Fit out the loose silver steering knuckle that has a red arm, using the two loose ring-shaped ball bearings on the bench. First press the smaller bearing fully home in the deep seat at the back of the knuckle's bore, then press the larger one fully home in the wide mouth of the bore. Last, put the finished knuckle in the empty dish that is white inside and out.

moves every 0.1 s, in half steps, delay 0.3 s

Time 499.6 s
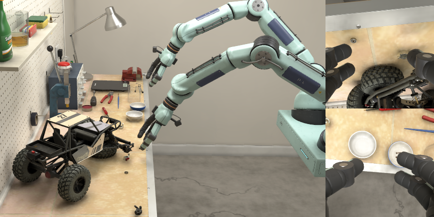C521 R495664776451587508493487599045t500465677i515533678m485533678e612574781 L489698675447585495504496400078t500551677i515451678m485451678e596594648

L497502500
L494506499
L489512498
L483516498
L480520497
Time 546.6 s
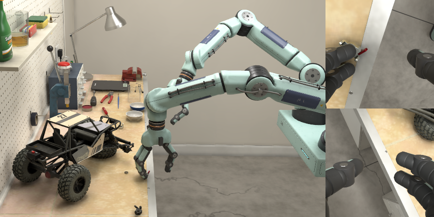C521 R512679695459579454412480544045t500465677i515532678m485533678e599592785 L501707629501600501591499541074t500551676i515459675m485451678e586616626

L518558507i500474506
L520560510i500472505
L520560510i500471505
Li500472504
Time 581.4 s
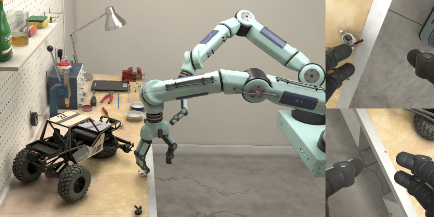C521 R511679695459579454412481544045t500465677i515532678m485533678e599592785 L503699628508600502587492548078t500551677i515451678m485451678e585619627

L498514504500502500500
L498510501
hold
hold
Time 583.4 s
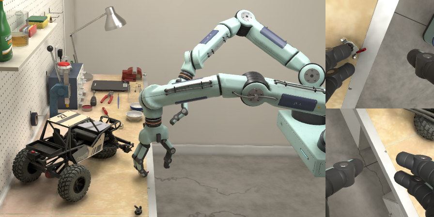C521 R511679695459579454412481544045t500465677i515532678m485533678e599592785 L501704629506600501588494546078t500551677i515450677m485451678e584622628

L506498501i500500501
L507500502
L507500502i500501501
L505502504
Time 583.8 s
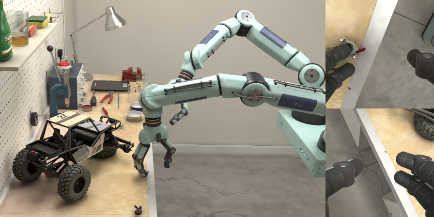C521 R511679695459579454412481544045t500465677i515532678m485533678e599593785 L501704630507600502588493546079t500551677i515449678m485451678e584623628

Li500502500
L503504500
Li500502500
hold
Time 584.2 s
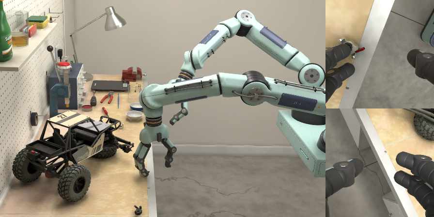C521 R511679695459579454412481544045t500465677i515532678m485533678e599592785 L502703630508600502588492546079t500551677i515449679m485451678e584621628

hold
Li500501500
hold
L503506500
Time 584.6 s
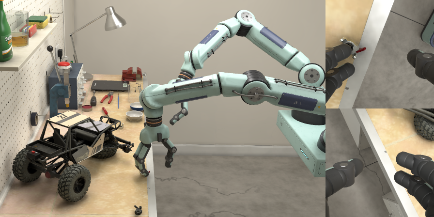C521 R511679695459579454412481544045t500465677i515532678m485533678e599592785 L502704630508600502588492546078t500551677i515450679m485451678e585621628

L503510500
L504512502i500501500
L507514502
L507510502
L508512504
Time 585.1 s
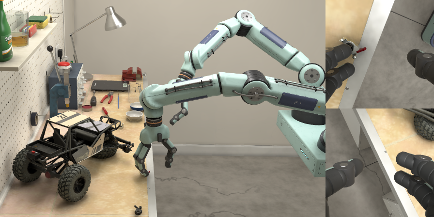C521 R511679695459579454412481544045t500465677i515532678m485533678e599592785 L502704630507600502588493546078t500551677i515451678m485451678e585621628

L507514502
Li500501501
L506516501
hold
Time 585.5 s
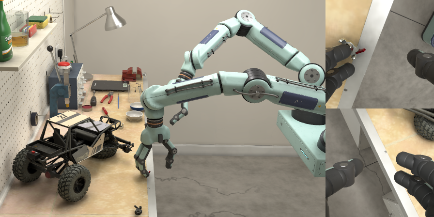C521 R511679695459579454412481544045t500465677i515532678m485533678e599592785 L503705630507600501588494546078t500551677i515450677m485451678e585618627

hold
L507516502i500501502
hold
L507518502
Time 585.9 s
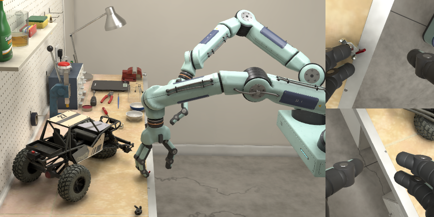C521 R512679695459579454412481544045t500465677i515532678m485533678e599592785 L502705630506600501588494546078t500551677i515450677m485451678e585618627

hold
hold
L506514501
L506510501
L503508500
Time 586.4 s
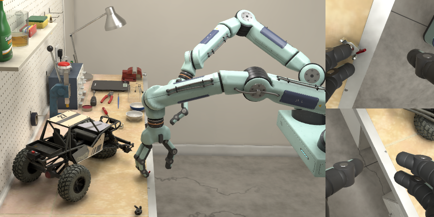C521 R512679695459579454412481544045t500465677i515532678m485533678e599592785 L502705630505600501588495547078t500551677i515451678m485451678e585617627

L503506500
L503502500
L503500500i500499501
L502498499i500499501
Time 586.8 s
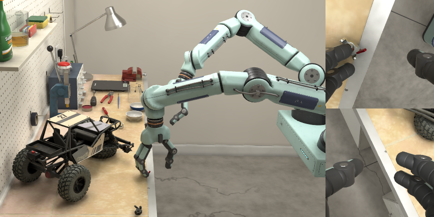C521 R511679695459579454412481544045t500465677i515532678m485533678e599593785 L502705630506600501588494546077t500551677i515452678m485451678e585619628

L502494499
L502486496i500499500
L502476493
L503476490i500500499
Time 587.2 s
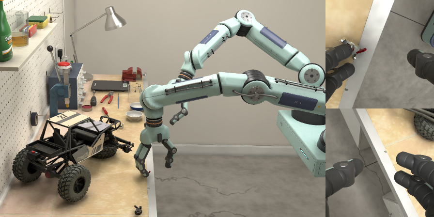C521 R511679695459579454412481544045t500465677i515532678m485533678e599592785 L502704630508600502588492546078t500551677i515451679m485451678e585621628

L501484492i500500499
L501492494
hold
hold
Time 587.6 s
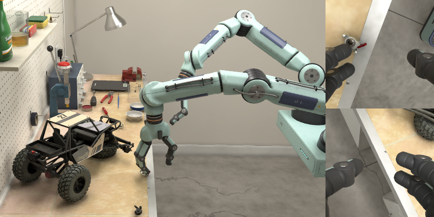C521 R511679695459579454412481544045t500465677i515532678m485533678e599592785 L503700629508600502588492546078t500551677i515451679m485451678e585619627

hold
L501502504500498500500
L502506509500494500500
L504508515500492500500
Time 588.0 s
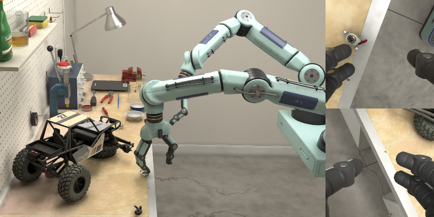C521 R511679695459579454412481544045t500465677i515532678m485533678e599592785 L503699628508600502588492546078t500551677i515451678m485451678e585619627

L504510519500490500500
L502512516500490500500
L502512509
L501510502
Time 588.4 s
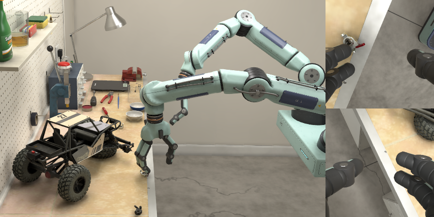C521 R511679695459579454412481544045t500465677i515532678m485533678e599592785 L503701631508600502586492551078t500551677i515451678m485451678e585618628

L500506500
L500504500
hold
L500500500500498500500
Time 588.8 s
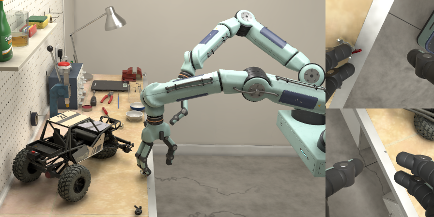C521 R511679695459579454412481544045t500465677i515532678m485533678e599592785 L503703632508600502584492553078t500551677i515451678m485451678e585618629

hold
hold
hold
L503506500
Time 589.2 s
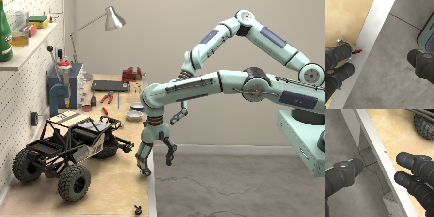C521 R511679695459579454412481544045t500465677i515532678m485533678e599592785 L503703632508600503584492554078t500551677i515451678m485451678e585618629

L504512502
L504514502
L504514502
L504514502
L505514504
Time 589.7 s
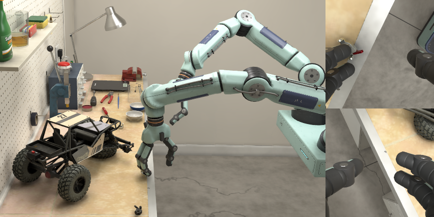C521 R511679695459579454412481544045t500465677i515532678m485533678e599592785 L504704632508600502584492554078t500551677i515451678m485451678e585617628

hold
L507514502
hold
hold
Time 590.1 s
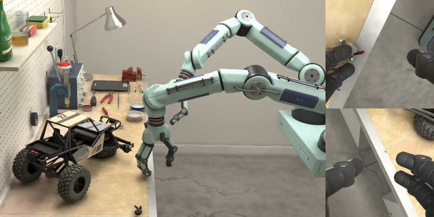C521 R511679695459579454412481544045t500465677i515532678m485533678e599592785 L504704633506600502584494554078t500551677i515451677m485451678e586616628

L504516502i500500502
hold
hold
L508522504
L511528504
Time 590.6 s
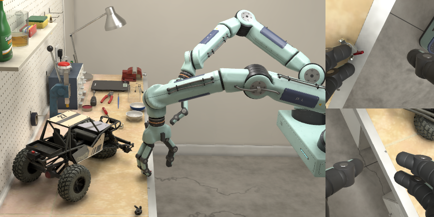C521 R512679695459579454412481544045t500465677i515532678m485533678e599592785 L504704632506600502584494554078t500551677i515451677m485451678e586615628

L512532506
L512534506i500499502
L512536506
L512536506
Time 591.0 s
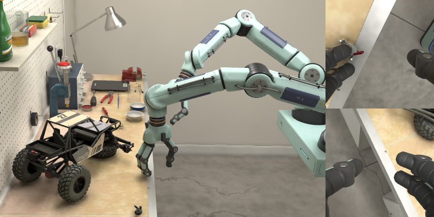C521 R512679695459579454412481544045t500465677i515532678m485533678e599592785 L504705633504600501584496554078t500551677i515450677m485451678e586614628

L512536506i500500503
L513536508
L512536506i500500504
hold
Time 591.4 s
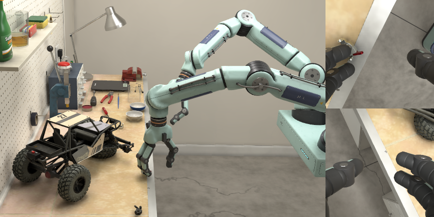C521 R512679695459579454412481544045t500465677i515532678m485533678e599592785 L504705633503600501584497555078t500551677i515450677m485451678e587612628

hold
L512534506
L511530504
L507524502
L504520499i500501503
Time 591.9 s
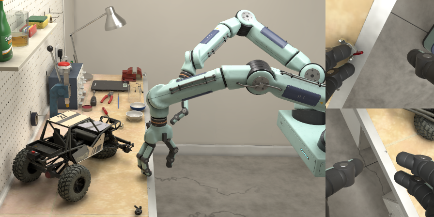C521 R512679695459579454412481544045t500465677i515532678m485533678e599592785 L504705633502600500584498555078t500551677i515450678m485451678e587611628

L503516500
hold
L507518502
Li500498501
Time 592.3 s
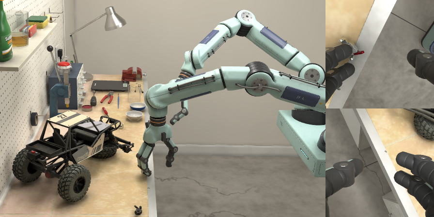C521 R512679695459579454412481544045t500465677i515532678m485533678e599593785 L503704632504600501584496555077t500551677i515452679m485451678e586614628

Li500498501
L507520502
L509528506i500497500
L513536508
L514540509
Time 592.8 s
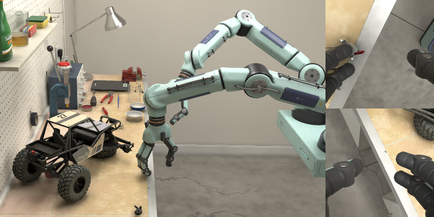C521 R512679695459579454412481544045t500465677i515532678m485533678e599592785 L504704633505600501584495554078t500551677i515452679m485451678e586615628

L515544506
L515546506
L515546506i500500503
L515544506
